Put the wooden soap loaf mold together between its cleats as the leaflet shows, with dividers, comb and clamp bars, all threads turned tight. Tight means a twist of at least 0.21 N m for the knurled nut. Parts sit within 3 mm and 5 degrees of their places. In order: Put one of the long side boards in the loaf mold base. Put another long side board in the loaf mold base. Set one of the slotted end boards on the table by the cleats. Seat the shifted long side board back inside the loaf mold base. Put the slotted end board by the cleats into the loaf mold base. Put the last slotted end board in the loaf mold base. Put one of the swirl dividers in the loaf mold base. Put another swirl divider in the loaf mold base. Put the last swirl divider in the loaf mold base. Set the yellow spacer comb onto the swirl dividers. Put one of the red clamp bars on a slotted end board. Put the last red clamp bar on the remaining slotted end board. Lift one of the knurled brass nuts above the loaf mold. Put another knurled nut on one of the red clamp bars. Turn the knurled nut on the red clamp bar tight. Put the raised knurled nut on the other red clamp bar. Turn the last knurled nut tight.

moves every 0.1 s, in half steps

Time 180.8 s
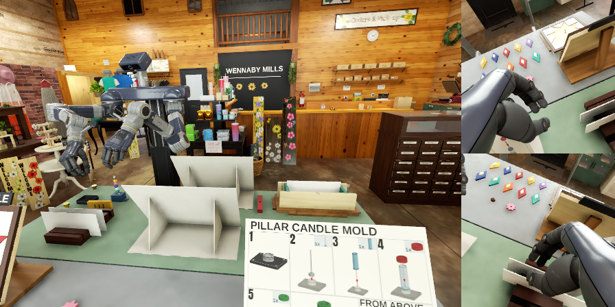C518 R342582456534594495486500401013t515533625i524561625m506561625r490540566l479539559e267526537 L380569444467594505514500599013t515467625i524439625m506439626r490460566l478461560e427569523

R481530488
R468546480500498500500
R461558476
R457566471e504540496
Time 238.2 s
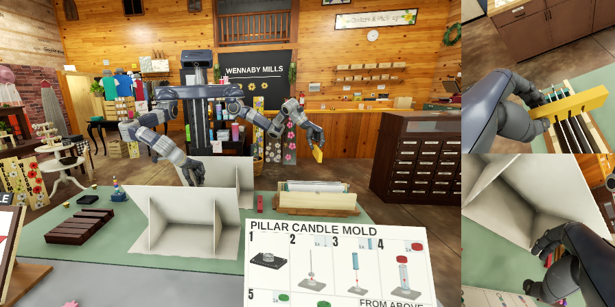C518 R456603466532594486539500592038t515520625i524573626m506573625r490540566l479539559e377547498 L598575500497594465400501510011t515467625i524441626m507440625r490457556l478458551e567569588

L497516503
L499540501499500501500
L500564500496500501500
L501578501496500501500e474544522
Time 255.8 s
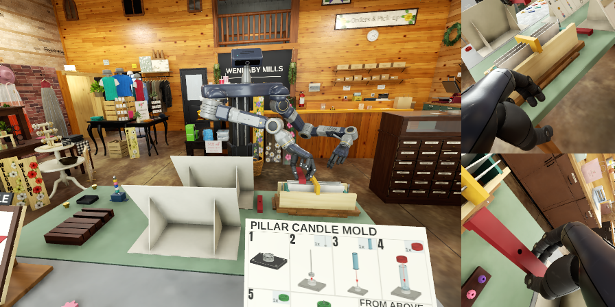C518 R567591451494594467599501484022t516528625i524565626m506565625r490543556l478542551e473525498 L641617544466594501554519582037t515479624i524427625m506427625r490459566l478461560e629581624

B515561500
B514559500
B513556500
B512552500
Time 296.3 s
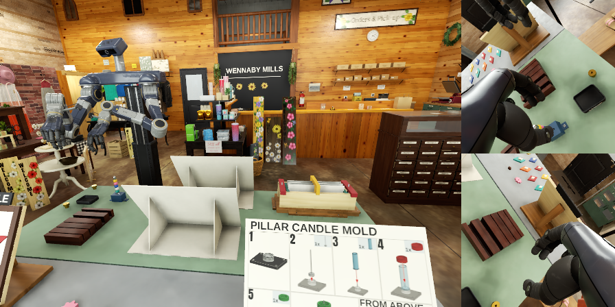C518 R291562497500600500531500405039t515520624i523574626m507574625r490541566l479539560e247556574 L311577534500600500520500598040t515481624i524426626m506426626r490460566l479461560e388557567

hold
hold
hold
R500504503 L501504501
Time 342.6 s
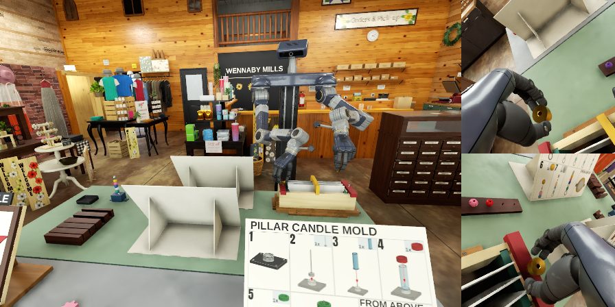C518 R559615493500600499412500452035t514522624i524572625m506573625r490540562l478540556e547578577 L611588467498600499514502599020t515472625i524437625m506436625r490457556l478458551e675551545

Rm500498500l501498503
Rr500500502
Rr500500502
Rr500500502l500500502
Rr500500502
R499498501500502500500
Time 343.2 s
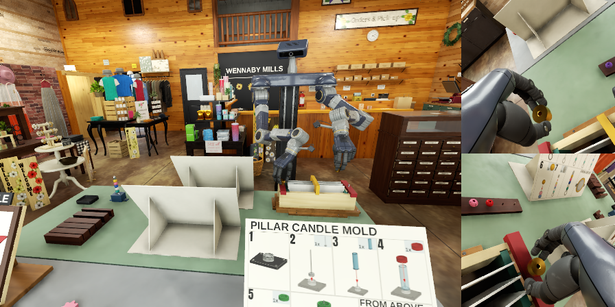C518 R559615493500600499412500452035t514522624i524572625m506572625r490540565l479538559e547578576 L611588467498600499514501599020t515472625i524437625m506436625r490457556l478458551e675551545

R499498501503504500500e485484481
R500498503503504500500e470478476
Re468480480
Re470480482
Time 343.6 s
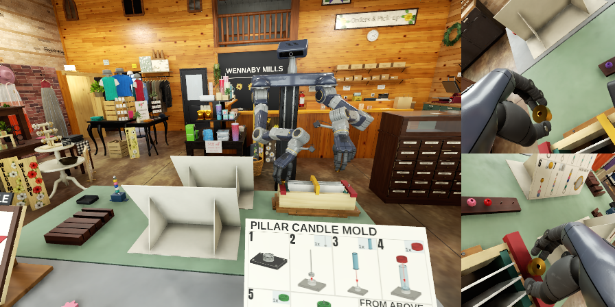C518 R559615493500600500411500454035t514522624i524572625m506572625r490540566l479539560e542575573 L611588467498600499514501599020t515472625i524437625m506436625r490457556l478458551e675551545

Re470478482
Re471476480
Re471474480
hold
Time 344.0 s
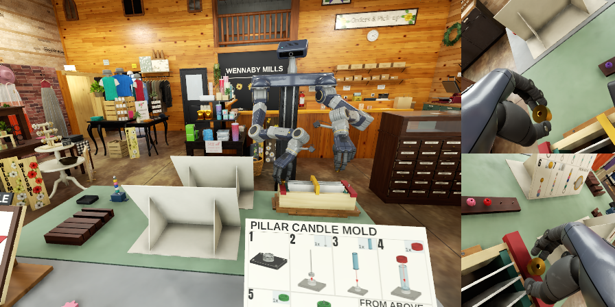C518 R559615493500600500411500454035t514522624i524572625m506572625r490540566l479539560e535570569 L611588467498600499514502599020t515472625i524437625m506436625r490457556l478458551e675552545

R497498503
Re497494497
hold
hold
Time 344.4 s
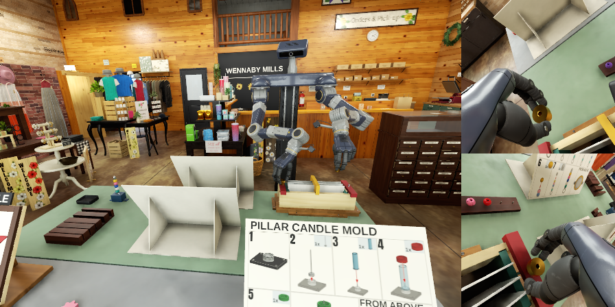C518 R559615493500600500411500454035t514522624i524572625m506572625r490540566l479539560e534569568 L611588467498600499515502599020t515472625i524437625m506436625r490457556l478458551e675551545

R497482506
R495462507500498500500 L501500504
R493450510499494501500 L511506512
R491450511496490504500 L523516519
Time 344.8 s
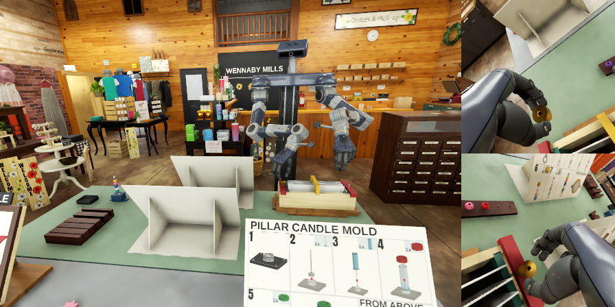C518 R558608494500600500412500452035t514522624i524572625m506572625r490540566l479539560e532568568 L612589468498600499514501599020t515472625i524437625m506436625r490457556l478458551e676552546

R489462515494482508500 L539530527
R486478521494474511500 L550540533501500501500
R482486525493468510500e455514531 L555544539504498502500
R481490526493466510500 L558544539
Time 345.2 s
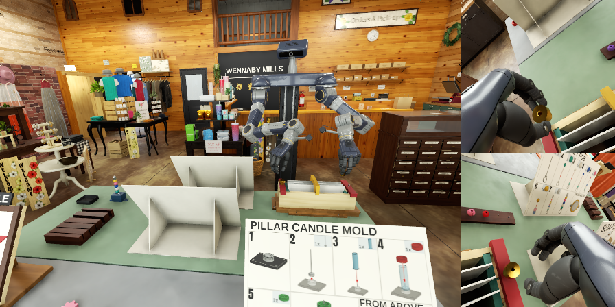C518 R555602497494600495421492440035t514522624i524572625m506572625r490540566l479539560e525571573 L621596473498600499514501599020t515472625i524437625m506436625r490457556l478458551e684559554

R481492526490466509500 L555544539
R481492526490466509500 L551540537e532526549
R481492526490466509500 L541532530e525516539
R481492526488468508500 L530524521
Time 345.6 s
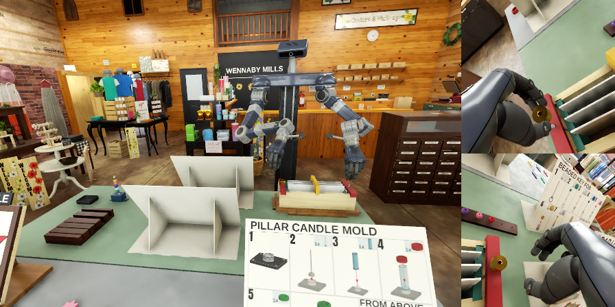C518 R550600503489598484443480420035t514522624i524572625m506572625r490540566l479539560e515575584 L634606482498600500514500599020t515472625i524437625m506436625r490457556l478458551e691566566

R481492526488468505500 L517512512
R479492525488466505500
R478492526488468505500e460508569
R479492525488470505500e462502565
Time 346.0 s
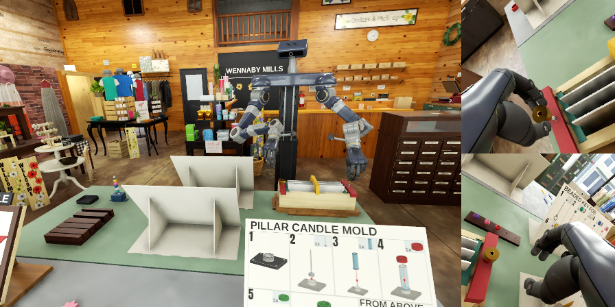C518 R546599507490596473465471411035t514522624i524572625m506572625r490540566l479539560e507579600 L636608483498600501514500599020t515472625i524437625m506436625r490457556l478458551e692567568

R485494519491476502500e471498554
R489496515493482501500e479496539
R495498510e488498519
R498498504e496500504
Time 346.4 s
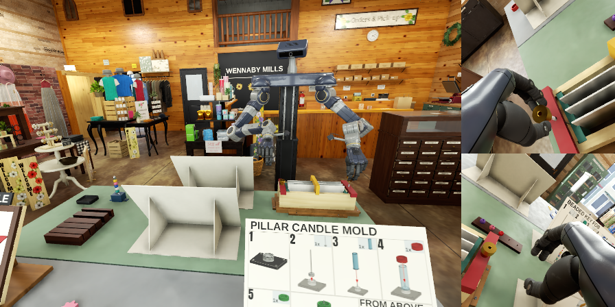C518 R544598510492594466478465409035t514522624i524572625m506572625r490540566l479539560e502578609 L636608483498600501514500599020t515472625i524437625m506436625r490457556l478458551e692567568

Re500498497
R499498501500500500500
R500500503
hold
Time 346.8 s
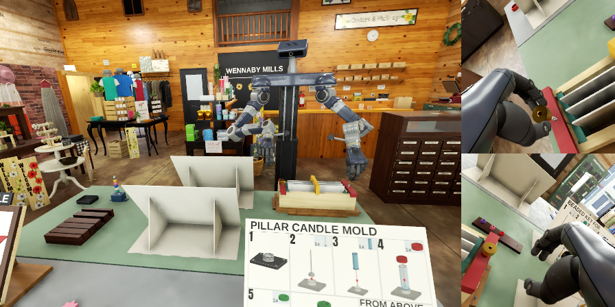C518 R544598510492594466478465409035t514522624i524572625m506572625r490540566l479539560e502578609 L636608483498600501514500599020t515472625i524437625m506436625r490457556l478458551e692567568

L500502503t501491498m500503499
L500506503501500501500
L500510503
L499512501
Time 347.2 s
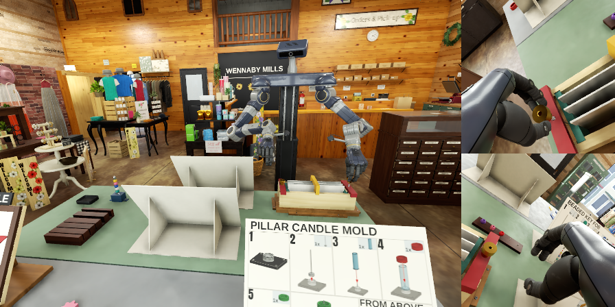C518 R544598510492594466478465409035t514522624i524572625m506572625r490540566l479539560e502578609 L636610483497600501514499599020t515472625i524437625m506436625r490457556l478458551e692567568

L499510501
L498508504
L498506504
L500506503
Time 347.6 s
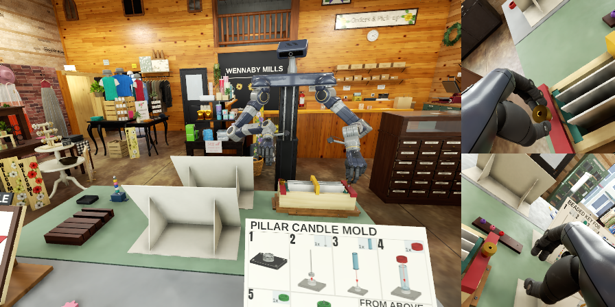C518 R544598510492594466478465409035t514522624i524572625m506572625r490540566l479539560e502578609 L635612483497600501514499599020t515472625i524437625m506436625r490457556l478458551e691568569

R500498503 L501506501
L500508503
L500508503
L500504503
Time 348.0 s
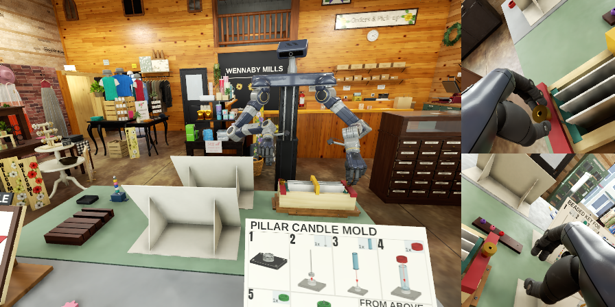C518 R544598510492594466478465409035t514522624i524572625m506572625r490540566l479539560e502578609 L635614483497600501514499599020t515472625i524437625m506436625r490457556l478458551e691569569

L500502503
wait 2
Lt501496499i499502499m500502499
Lt500501500i500501500m500501500
Lt500502500i500499500m500498500
Lt500503500i500497500m500497500
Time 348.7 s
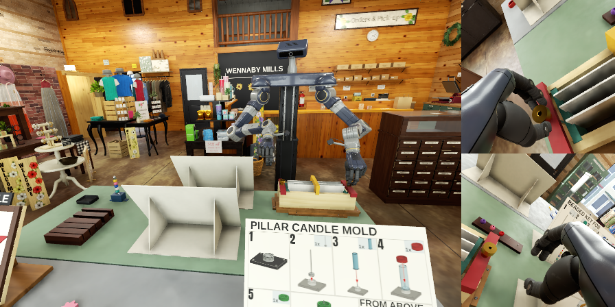C518 R544598510492594466478465409035t514522624i524572625m506572625r490540566l479539560e502578609 L635614483497600501514499599023t515474625i524436625m506435625r490457556l478458551e691569569

Lt500504500i500496500m500496500
Lt500504500i500494500m500495500r500501502l500501501
Lr500501504l501502505
Lt500501500l500501503
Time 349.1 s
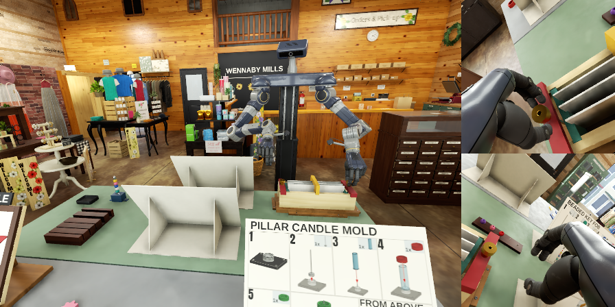C518 R544598510492594466478465409035t514522624i524572625m506572625r490540566l479539560e502578609 L635614483497600501514499599032t515477625i524431625m506430625r490458558l478459552e691569569

Lr500501506l501501506
Ll500501504
L499498493499500499500r500501505
L497498479497500494500r500501503
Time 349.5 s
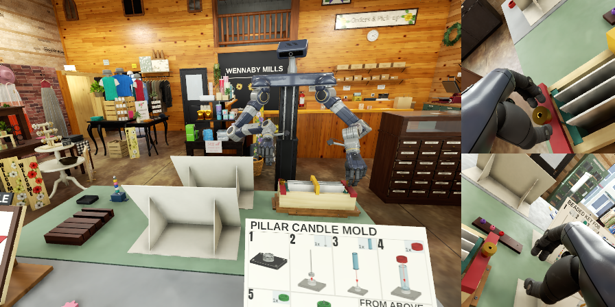C518 R544598510492594466478465409035t514522624i524572625m506572625r490540566l479539560e502578609 L635614482498600501514499599033t515478625i524430625m506429625r490459564l478461558e691569569

L507498472r500500502l501500501
L532498476r500500501
L542498505t499491499e522496518
L532500552t499489499e529514549
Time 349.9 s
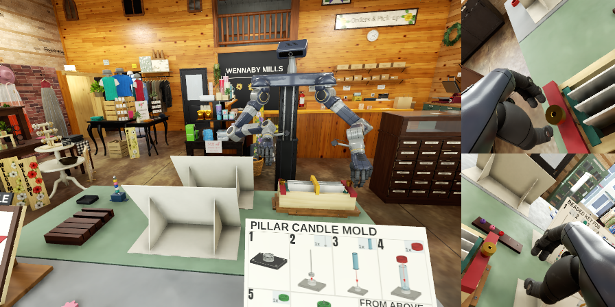C518 R544598510492594466478466409035t514522624i524572625m506572625r490540566l479539560e502578609 L641614481500600500514500599034t515478625i524430625m506429625r490460566l479461559e692567568

L502500567t500496499
L470496538t501500500
L446498518t500501500
L430498518i501507499
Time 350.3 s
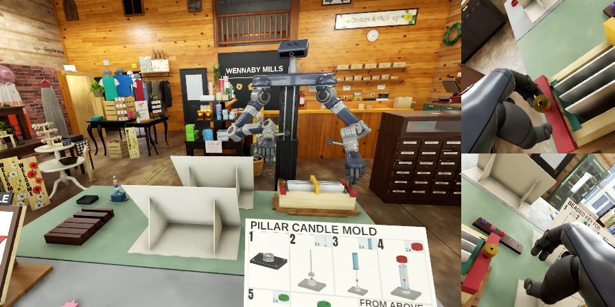C518 R545598510492594466478465409035t514522624i524572625m506572625r490540566l479539560e502578609 L636614487500600500512500599037t515476624i524422626m506425626r490460566l479461559e692571573

L441500498t500501500i501511499
L458500457i500508499m501508499e471476442
L495498442i500501500m500506499
L531498466i500496501m500501500
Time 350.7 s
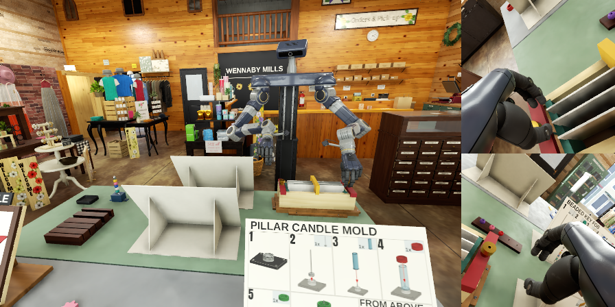C518 R543598510492594466478465409035t514522624i524572625m506572625r490540566l479539560e502578609 L630614479500600500514500599031t516477624i524432625m506430625r490460566l479461559e687568564

L551500488
L561498490
L559500511t491498500
L548500549t489492500e532516552
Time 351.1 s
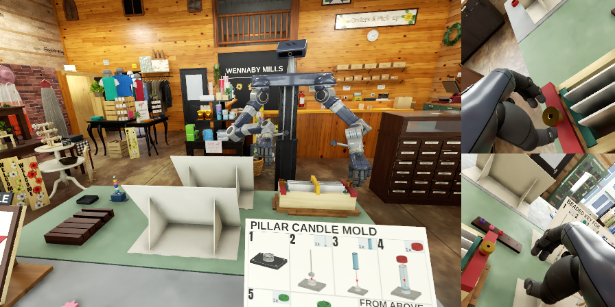C518 R543598510493594466478465409035t514522624i524572625m506572625r490540566l479539560e502578609 L641614481500600500513500599036t517481625i524430626m506429625r490460566l479461559e691568568

L510502561t491491499e519518547
L472500537t498497500e495512510
L446500518t500500499
L430500518t502501500i501506499
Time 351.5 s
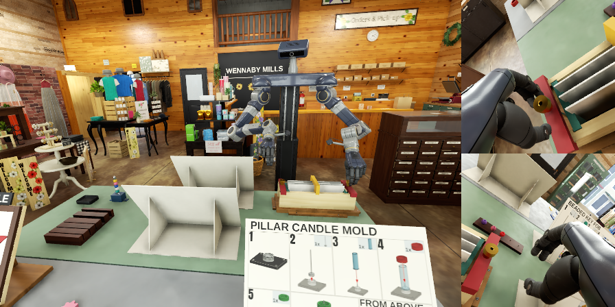C518 R545598510492594466478465409035t514522624i524572625m506572625r490540566l479539560e502578609 L636614487500600499512501599037t514476624i523423626m506426626r490460566l479461559e692571573

L439498499i501510499
L456500459i500507499m501507498
L497498443i500501500m500505499
L532498467i500495501m500501500e506482486
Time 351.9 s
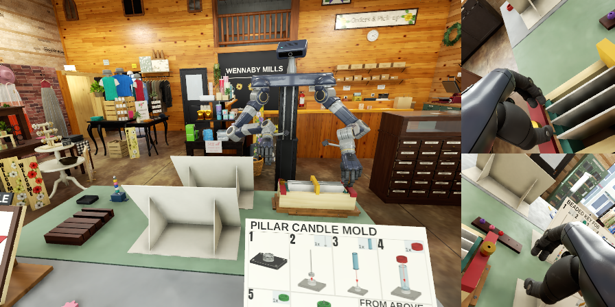C518 R543598511492594466478465409035t514522624i524572625m506572625r490540566l479539560e502578609 L630614479500600501514499599033t515479625i524432625m506430625r490460566l479461559e687569565

L553502487e522490509
L561500490
L558500509
L546500550t487490499
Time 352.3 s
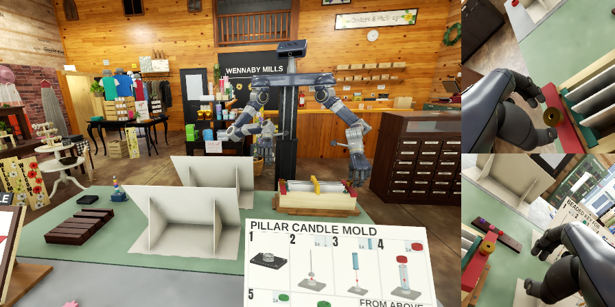C518 R543598510493594466478465409035t514522624i524572625m506572625r490540566l479539560e502578609 L641614481500600500513500599036t517481625i523429626m506429625r490460566l479461559e691568568

L509502563t492490499
L470500536t498497500
L446498518t501500500e482500481
L430498518i501506499e480500475
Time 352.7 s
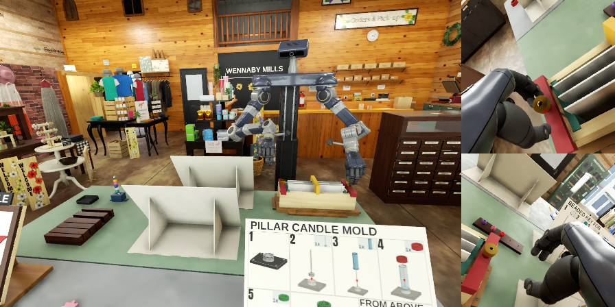C518 R545598510492594466478465409035t514522624i524572625m506572625r490540566l479539560e502578609 L637614487500600500512500599037t514476624i523423626m505426626r490460566l479461559e692572573

L442500499i501510499e476494465
L456500459t501501500i500507499m501507498e470480444
L494496443i500501500m500505498
L530498467i501495501m500501500
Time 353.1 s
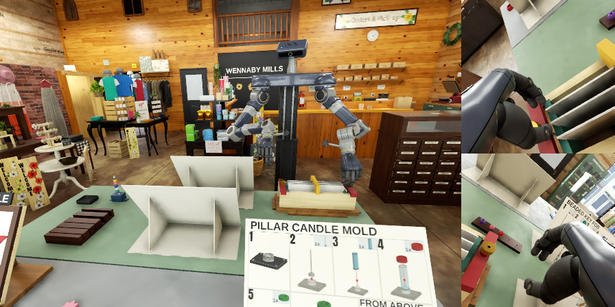C518 R543597511492594466478465409035t514522624i524572625m506572625r490540566l479539560e502578609 L630614480500600500514500599031t515477624i523433625m506429625r490460566l479461559e687568564

L551500488
L561500490i500498500
L559500511t491498500
L549500550t488493500e530516554
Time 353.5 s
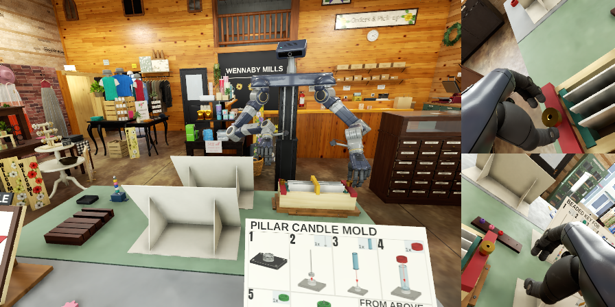C518 R543598511493594466478465409035t514522624i524572625m506572625r490540566l479539560e502578609 L640614481500600500513500599037t518481625i524429625m506429626r490460566l479461559e690569569

L512502560t488489498e519518547
L472502537t497497499
L446500518t500499500
L430500521t503502501i501506500
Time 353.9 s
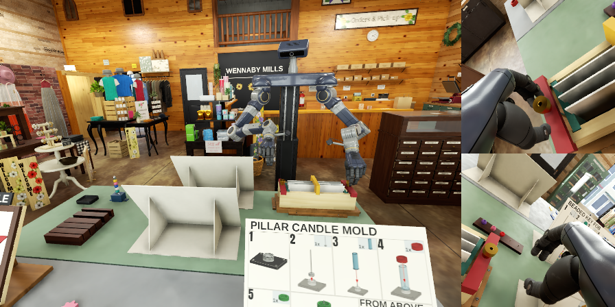C518 R545598510492594466478465409035t514522624i524572625m506572625r490540566l479539560e502578609 L636614487500600499512501599037t514476624i524423626m505425626r490460566l479461559e691572573

L441500500i501510499
L458500457t501501500m501508498
L495496442i500501500
L530498467i500494501e506482483
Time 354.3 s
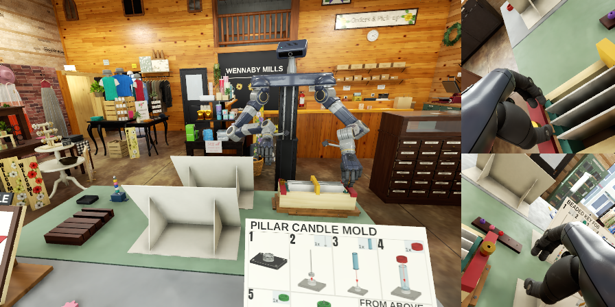C518 R543598511493594466478465409035t514522624i524572625m506572625r490540566l479539560e502578609 L630614479500600500514500599032t515478625i524432625m506430625r490460566l479461559e686569565

L551502488e522490509
L560500491m500499500e524494514
L559500511e524504526
L549500550t488493499e527520556
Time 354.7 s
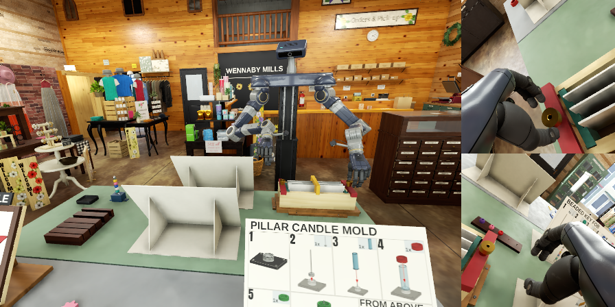C518 R543598511493594466478465409035t514522624i524572625m506572625r490540566l479539560e502579609 L640614481500600500513500599038t518482625i524429625m506429625r490460566l479461559e691569568

L513502561t488489498e515524552
L472500537t497497499
L446500518t499499500
L430500518t502501501i501506500
